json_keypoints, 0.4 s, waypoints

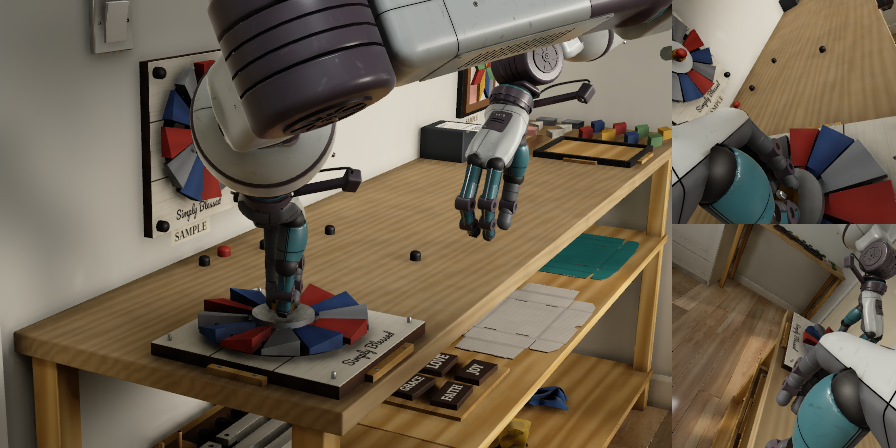R 451 -35 119, 0 0 -100, -11 99 0, 40, tips 22 27 153, 29 88 155, 6 89 155. L 543 305 62, 0 0 -100, -71 70 0, 10, tips 22 -42 153, 35 -72 155, 8 -72 155. Base. Camera -402 1255 531, 65 -72 -27, -74 -67 2
{"right": {"points": [450.9, -35.6, 238.6, 454.3, -65.2, 118.5, 447.4, -5.1, 118.7], "thumb": [21.6, 27.2, 153.1], "index": [29.4, 87.7, 154.9], "middle": [5.5, 88.5, 154.5]}, "left": {"points": [542.9, 305.2, 182.3, 532.5, 315.6, 62.3, 553.8, 294.8, 62.3], "thumb": [21.7, -42.2, 152.9], "index": [34.6, -72.1, 154.7], "middle": [8.2, -72.5, 154.5]}, "base": [0.0, 0.0, 0.000]}

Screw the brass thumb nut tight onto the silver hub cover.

{"right": {"points": [451.2, -35.6, 238.5, 454.6, -64.9, 118.4, 447.8, -5.3, 118.6], "thumb": [21.7, 27.2, 153.1], "middle": [5.5, 88.4, 154.2]}, "left": {"points": [542.2, 304.5, 178.4, 534.9, 312.4, 58.4, 549.0, 297.7, 58.3], "thumb": [24.4, -71.2, 142.3], "index": [30.6, -56.9, 148.9], "middle": [7.4, -58.4, 147.9]}, "base": [0.0, 0.1, 0.000]}
